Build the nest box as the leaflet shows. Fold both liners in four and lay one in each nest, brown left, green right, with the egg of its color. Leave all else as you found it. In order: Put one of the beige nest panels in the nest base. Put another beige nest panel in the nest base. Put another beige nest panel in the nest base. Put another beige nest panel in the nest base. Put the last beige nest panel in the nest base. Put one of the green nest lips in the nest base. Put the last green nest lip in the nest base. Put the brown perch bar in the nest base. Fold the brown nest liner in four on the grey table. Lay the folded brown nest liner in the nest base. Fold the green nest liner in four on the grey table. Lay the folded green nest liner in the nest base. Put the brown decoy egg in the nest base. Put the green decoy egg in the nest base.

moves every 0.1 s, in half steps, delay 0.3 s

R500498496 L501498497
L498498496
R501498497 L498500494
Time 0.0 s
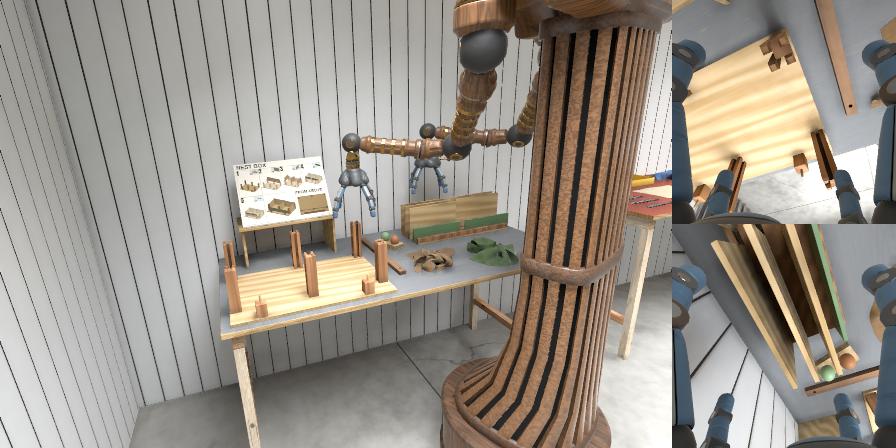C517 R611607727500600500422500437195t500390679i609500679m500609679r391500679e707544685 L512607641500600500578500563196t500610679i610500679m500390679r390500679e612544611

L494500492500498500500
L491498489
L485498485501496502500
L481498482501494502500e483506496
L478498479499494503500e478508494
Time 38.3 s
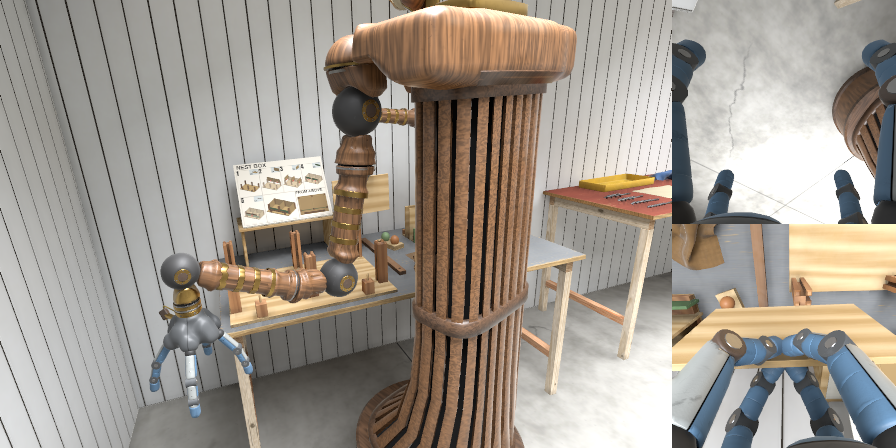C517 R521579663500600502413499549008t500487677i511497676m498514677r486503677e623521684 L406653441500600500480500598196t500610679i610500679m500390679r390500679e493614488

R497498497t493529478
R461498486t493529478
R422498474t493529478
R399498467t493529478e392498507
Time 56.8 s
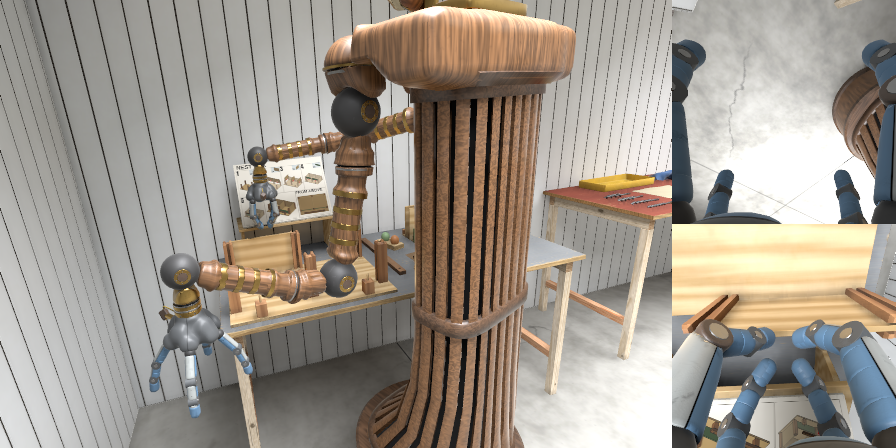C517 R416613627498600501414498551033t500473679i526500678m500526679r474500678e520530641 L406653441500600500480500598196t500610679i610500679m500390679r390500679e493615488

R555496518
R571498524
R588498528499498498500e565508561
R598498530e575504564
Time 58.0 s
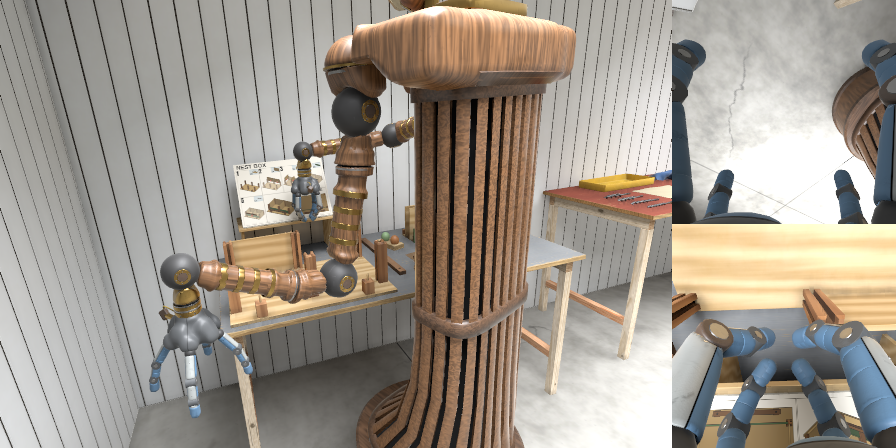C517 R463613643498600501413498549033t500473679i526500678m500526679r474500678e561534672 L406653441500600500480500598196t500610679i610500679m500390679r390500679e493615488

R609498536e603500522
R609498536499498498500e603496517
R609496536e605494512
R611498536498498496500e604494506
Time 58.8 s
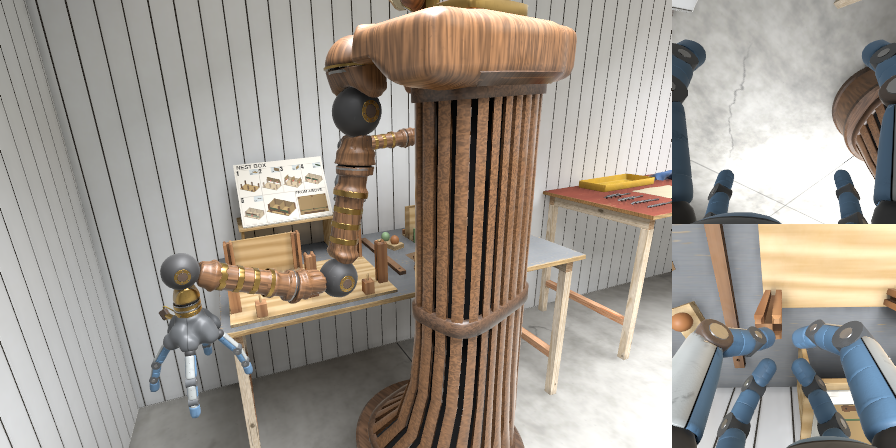C517 R512612659499600500412499547033t500473679i526500678m500526679r474500678e614534682 L406653441500600500480500598196t500610679i610500679m500390679r390500679e493615488

R601498544e600484479
R601500549e596482475
R598502552e590482471
R591500551e581480470
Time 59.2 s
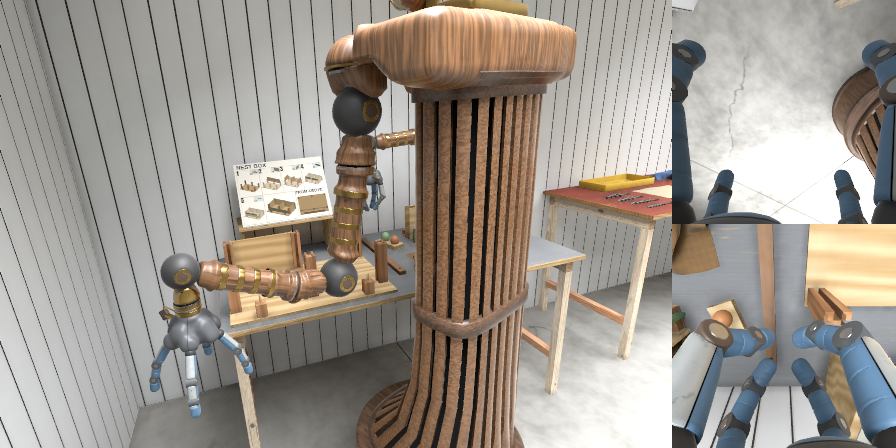C517 R532612667499600500411499546033t500473679i526500678m500526679r474500678e633532680 L406653441500600500480500598196t500610679i610500679m500390679r390500679e493615488

R554498531e547486482
R519498509e509496496
Re494500502
hold
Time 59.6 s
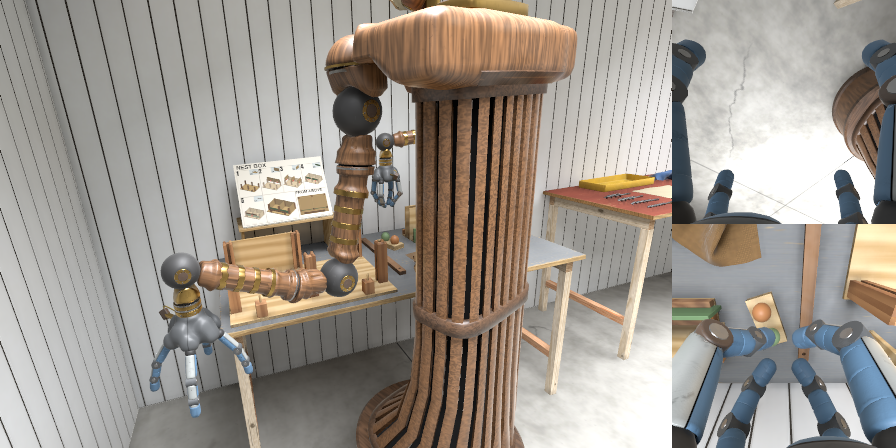C517 R553612678499600500411499546033t500473679i526500678m500526679r474500678e656527672 L406653441500600500480500598196t500610679i610500679m500390679r390500679e493615488

hold
hold
R501500497
R498500496
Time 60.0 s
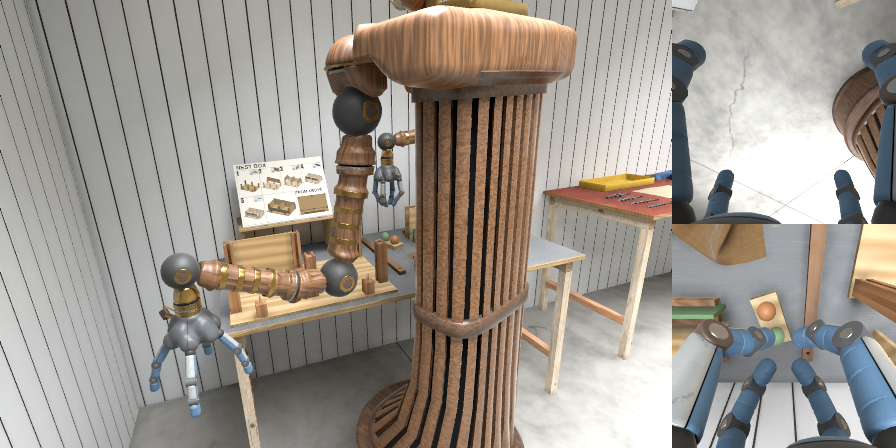C517 R553612678500600500411500546033t500473679i526500678m500526679r474500678e656527672 L406653441500600500480500598196t500610679i610500679m500390679r390500679e493614488

hold
hold
hold
R541500524
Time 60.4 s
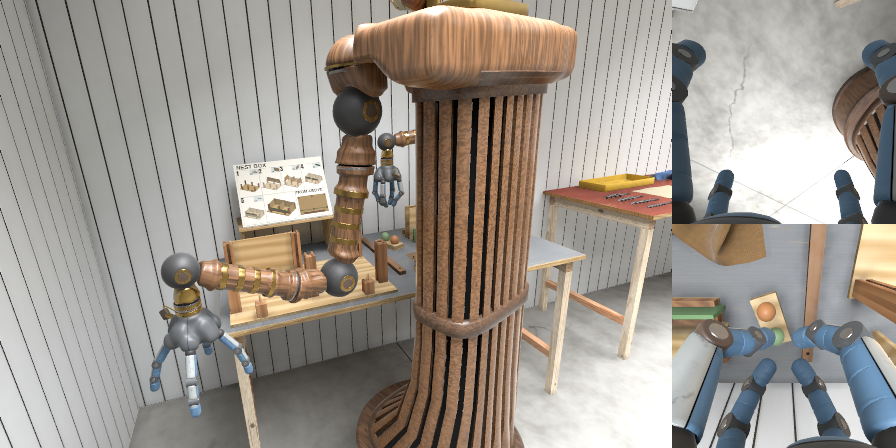C517 R552612678500600500411500546033t500473679i526500678m500526679r474500678e656527673 L406653441500600500480500598196t500610679i610500679m500390679r390500679e493615488

R581500548
R600500557500500500500e574482460
R598500558e566480461
R594500558e560482462
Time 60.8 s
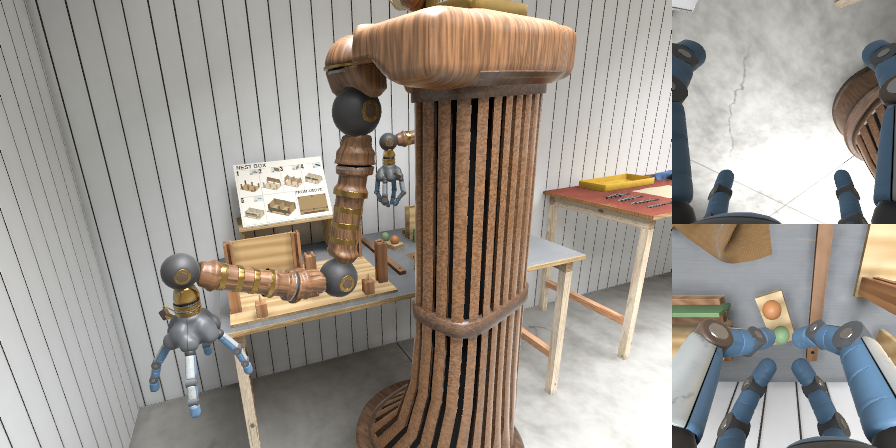C517 R558612682500600500411500546033t500473679i526500678m500526679r474500678e658527671 L406653441500600500480500598196t500610679i610500679m500390679r390500679e493615488

R594502558e553484462
R594500558e548482465
R594500558e545486463
R593500556e538490467
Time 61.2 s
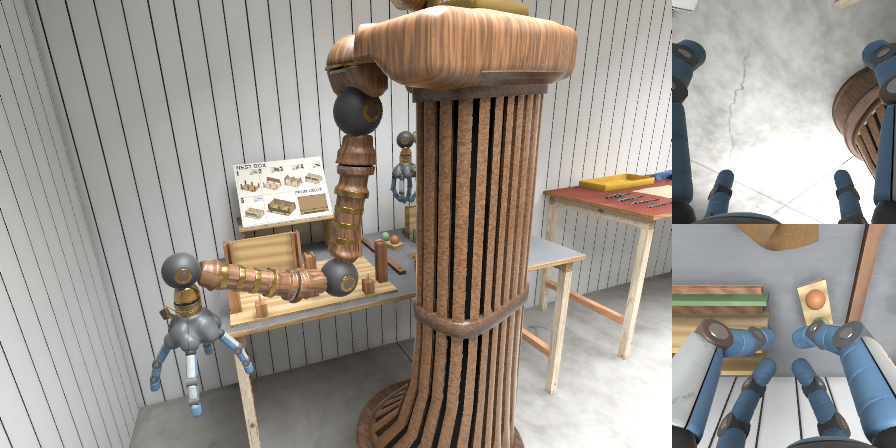C517 R579613695500600500411500546033t500473679i526500678m500526679r474500678e674523662 L406653441500600500480500598196t500610679i610500679m500390679r390500679e493615488

R593500556e533486471
R593500556
R593500556
R593500556e521494478
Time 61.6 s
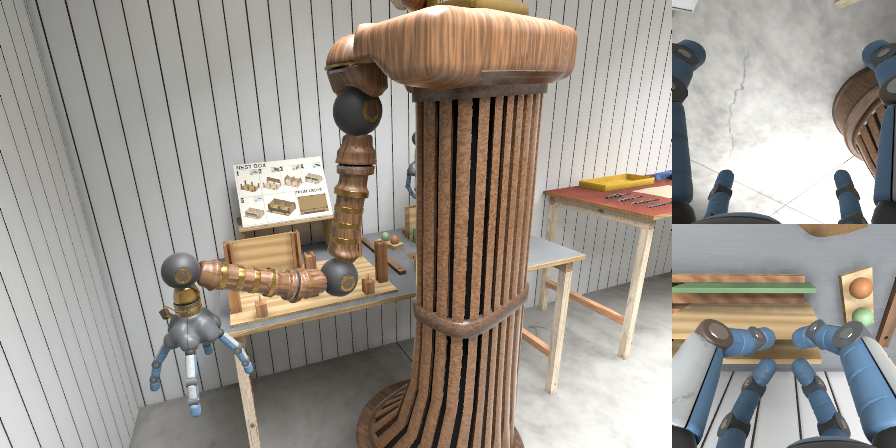C517 R600613708500600499411500546033t500473679i526500678m500526679r474500678e684520654 L406653441500600500480500598196t500610679i610500679m500390679r390500679e493614488

R593500556e515490485
R593498556e511494489
R593498556e506500493
R593498556e503498497
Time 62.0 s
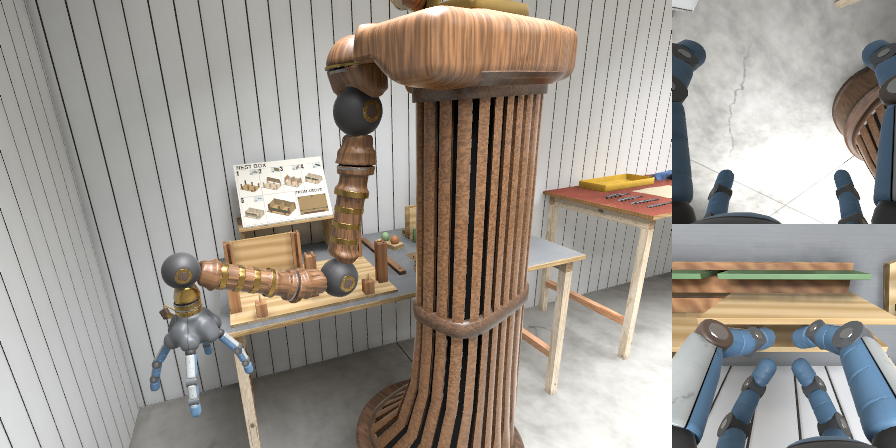C517 R621614721500600499411500546033t500473679i526500678m500526679r474500678e690519648 L406653441500600500480500598196t500610679i610500679m500390679r390500679e493615488

R593500556e497502503
R591500557e492506508
R591500555e489504511
R587500552502500499500e485502517
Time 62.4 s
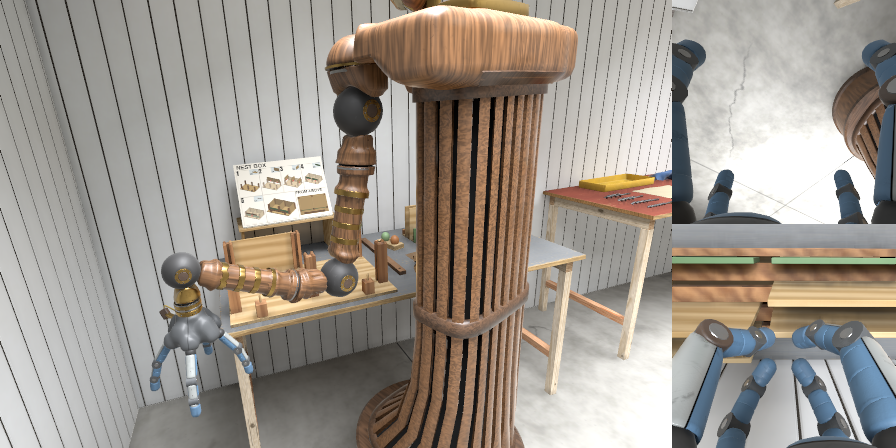C517 R641614734500600499411500546033t500473679i526500678m500526679r474500678e692518646 L406653441500600500480500598196t500610679i610500679m500390679r390500679e493615488

R582502550
R576508546
R567512541
R554514531
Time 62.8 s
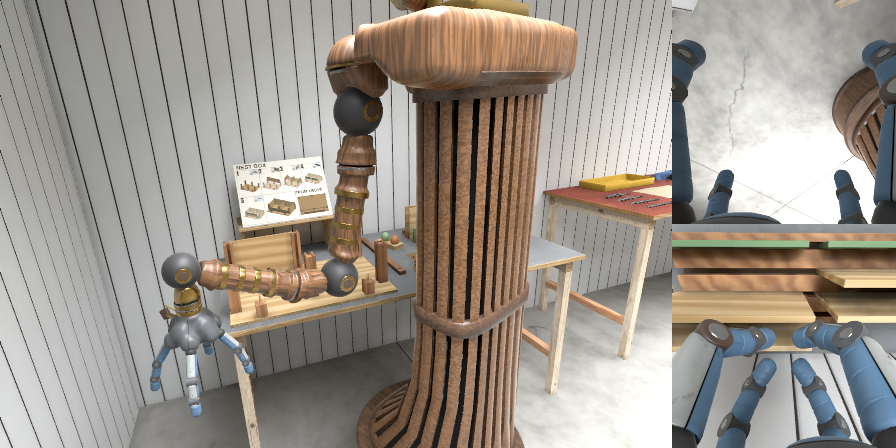C517 R661615747499600499411500546033t500473679i526500678m500526679r474500678e689519649 L406653441500600500480500598196t500610679i610500679m500390679r390500679e493615488

R542514523e476508521
R529510516
R517506510
R508504503
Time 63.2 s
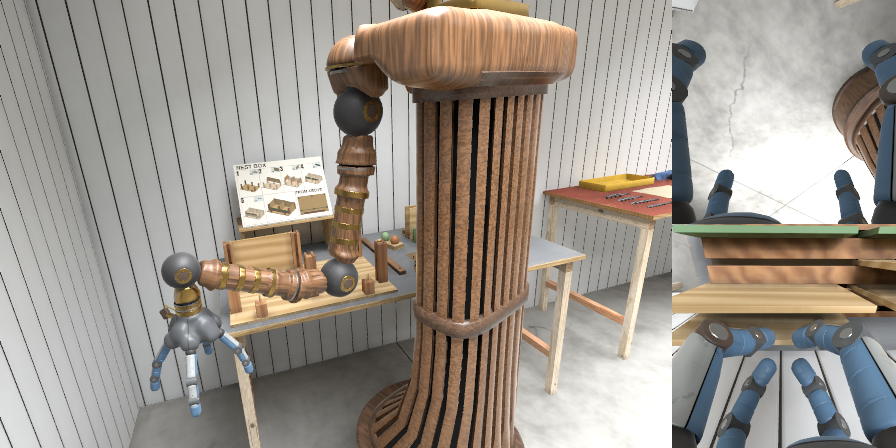C517 R675618755499600499411500546033t500473679i526500678m500526679r474500678e684523654 L406653441500600500480500598196t500610679i610500679m500390679r390500679e493615488

R504500498
R501498497
hold
hold
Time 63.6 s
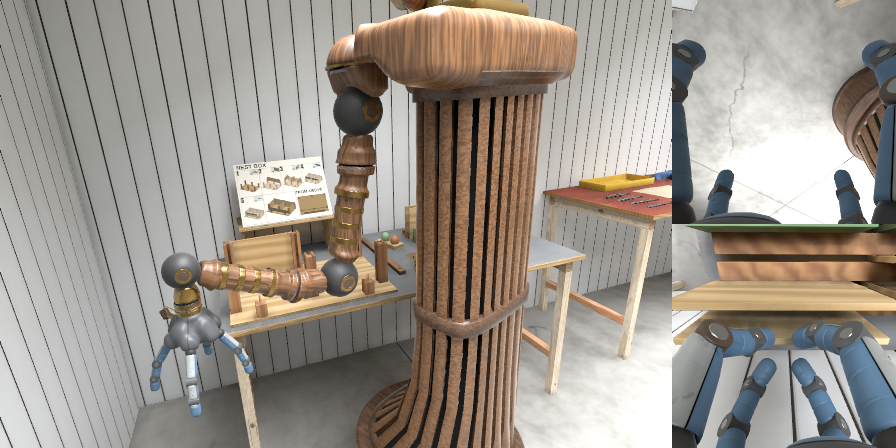C517 R679620757500600499411500546033t500473679i526500678m500526679r474500678e681524656 L406653441500600500480500598196t500610679i610500679m500390679r390500679e493615488

hold
hold
R498496496
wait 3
R499498498
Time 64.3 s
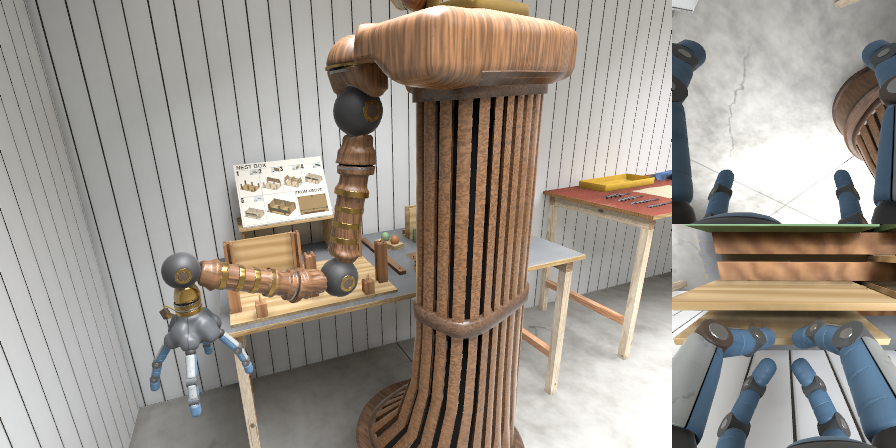C517 R679620757500600500411500546033t500473679i526500678m500526679r474500678e681524656 L406653441500600500480500598196t500610679i610500679m500390679r390500679e493615488

R499502498
R501506497
R501508497
R502508499
R502508499
R499508498502500499500
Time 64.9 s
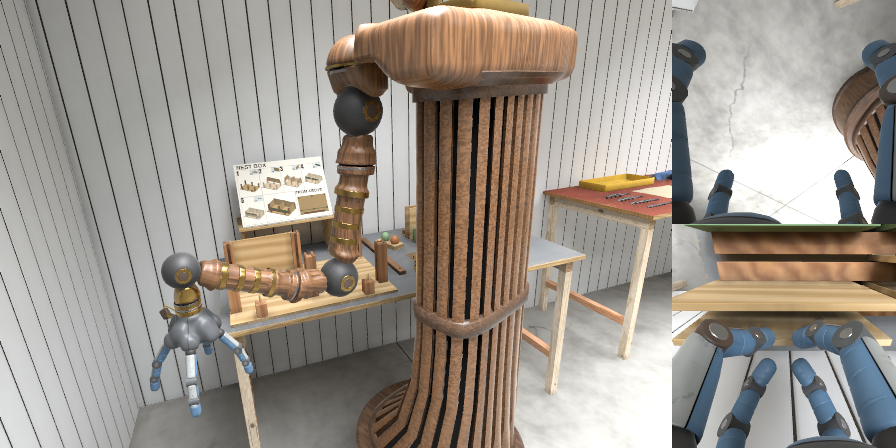C517 R679621757500600500411500546033t500473679i526500678m500526679r474500678e681525656 L406653441500600500480500598196t500610679i610500679m500390679r390500679e493615488

R499508498
R501508497
R501508497
R498508496
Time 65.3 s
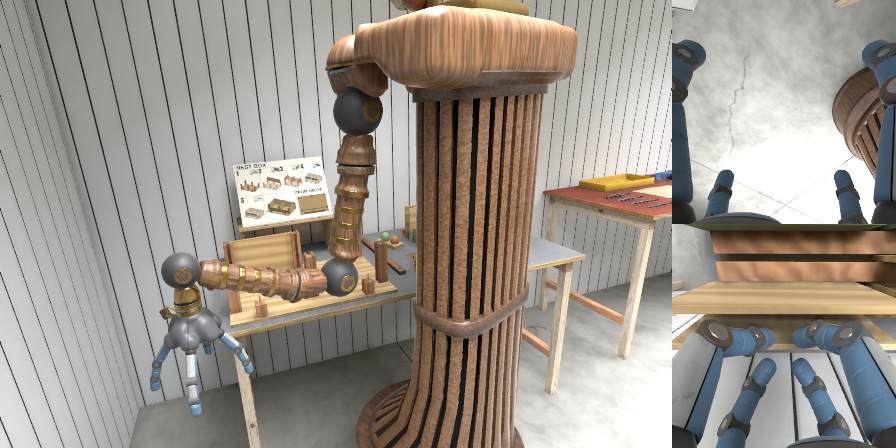C517 R679624758500600500411500546033t500473679i526500678m500526679r474500678e680526657 L406653441500600500480500598196t500610679i610500679m500390679r390500679e493615488

R498508496
R498508496
R499508498
R499508498
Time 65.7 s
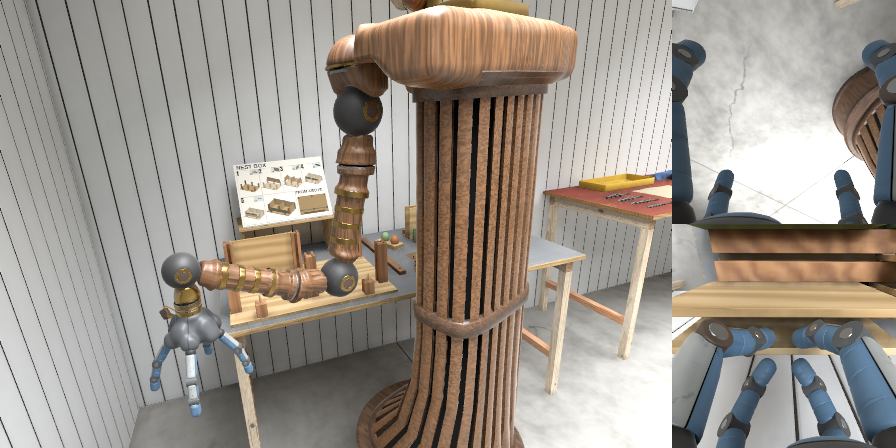C517 R680626758500600500411500546033t500473679i526500678m500526679r474500678e679528657 L406653441500600500480500598196t500610679i610500679m500390679r390500679e493615488

R501508497
R501506497
R501502497
R498500496
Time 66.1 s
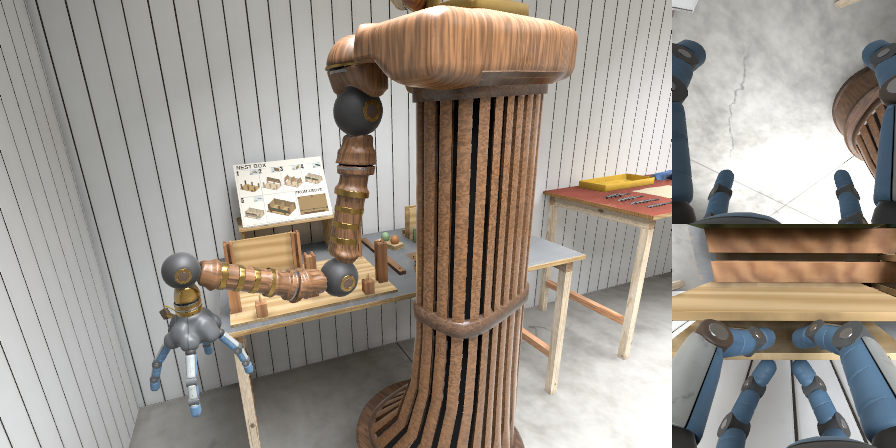C517 R679629758500600500411500546033t500473679i526500678m500526679r474500678e678529657 L406653441500600500480500598196t500610679i610500679m500390679r390500679e493615488

R498498496
hold
hold
Rt500504500i496500500m500496500r504500500
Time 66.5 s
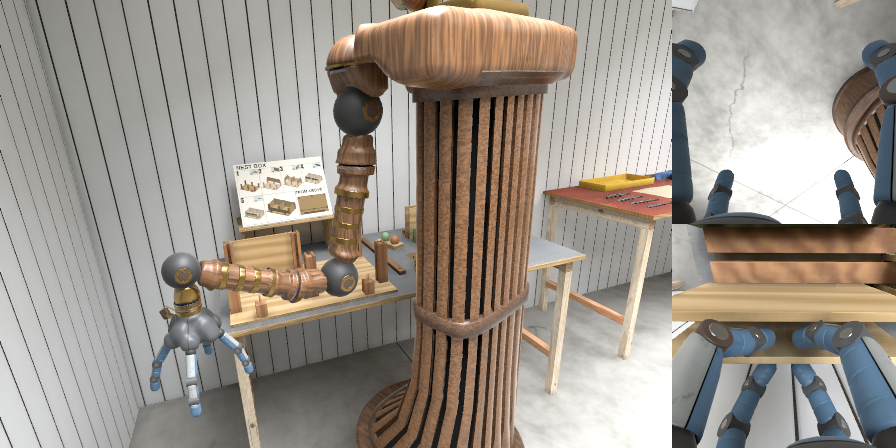C517 R680630758500600500411500546033t500473679i526500678m500526679r474500678e678530657 L406653441500600500480500598196t500610679i610500679m500390679r390500679e493615488

hold
Rt500504500m500495500
Rt500504500i496500500m500495500r504500500
Rt500504500m500495500
Rt500504500i496500500m500495500r504500500
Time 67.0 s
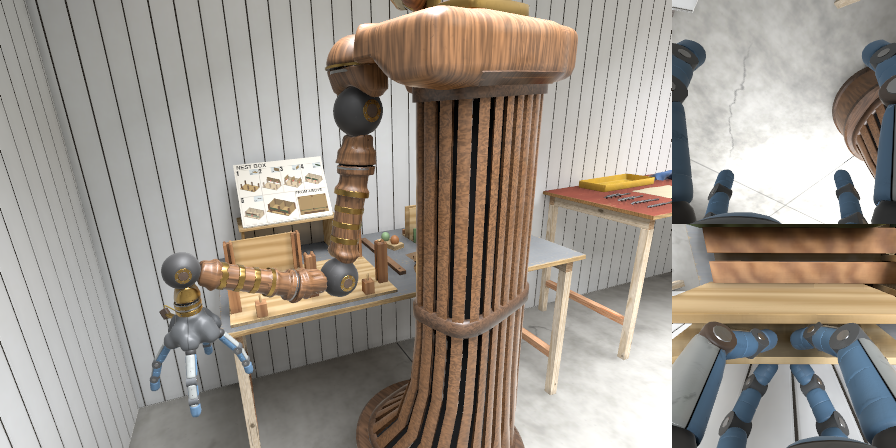C517 R680630758500600500411500546026t500477679i523500678m500523679r477500678e678530657 L406653441500600500480500598196t500610679i610500679m500390679r390500679e493615488

Rt500505500i496500500m500495500r504500500
Rt500499500i496500500m500500499r504500500
Rt500505497i493500496m501491495r507500496
Rt500517489i477501485m501475484r523499485
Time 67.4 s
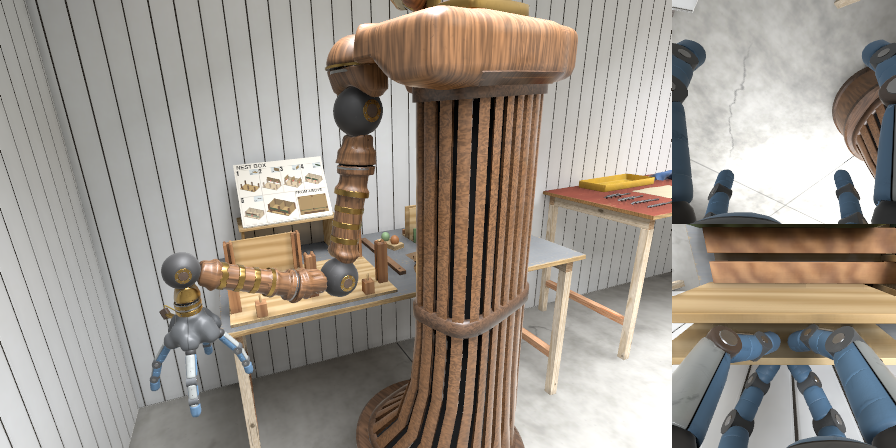C517 R680630758500600500411500546017t500482679i519500679m499518680r481500679e678530657 L406653441500600500480500598196t500610679i610500679m500390679r390500679e493615488

Rt500527482i464501473m501462472r536499473
Rt500529480i463503471m503461469r537497471
Rt500527481i468506475m505462470r536495471
Ri470507476
Rr536494472
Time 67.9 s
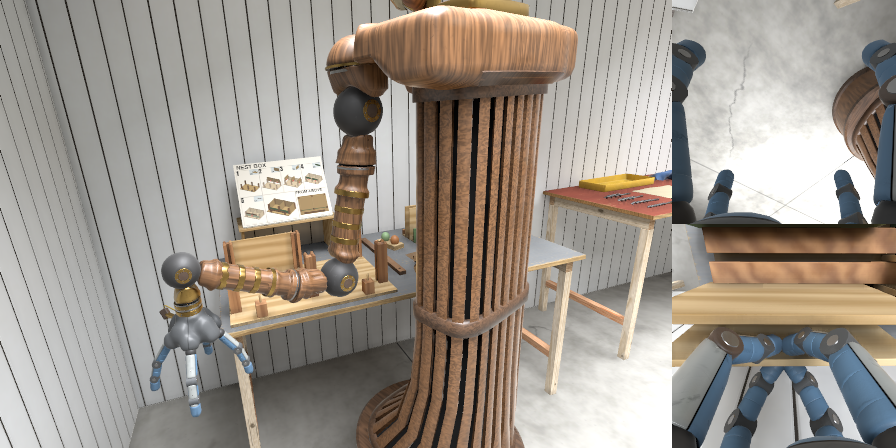C517 R680630758500600500411500546009t500485677i512496675m497514677r486503676e678530657 L406653441500600500480500598196t500610679i610500679m500390679r390500679e493615488

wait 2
Ri470508476m506462470r536493471
hold
Rt499526481i470509476r536492471
R501494497
Rt499527481i470510477m507462470r536491471
R498494496
Rt499527481i470511477r536490471
hold
R501494497t499527481i470512477m508462470r536489471
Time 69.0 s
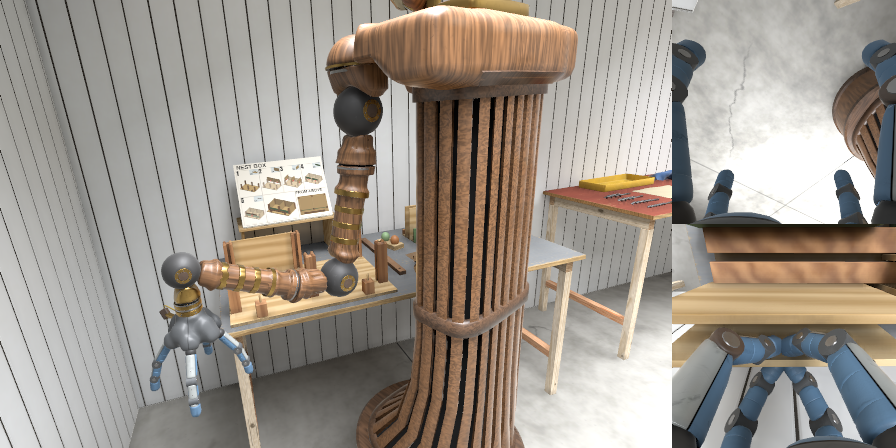C517 R680630758500600500411500546008t500486677i511496675m497513677r486503676e678530657 L406653441500600500480500598196t500610679i610500679m500390679r390500679e493615488

R501490497t499527481
R499482498t499527481i470513477r536488471
R498474496t499527481e503484503
R500468496t498527480i471514476r536487470e506476504
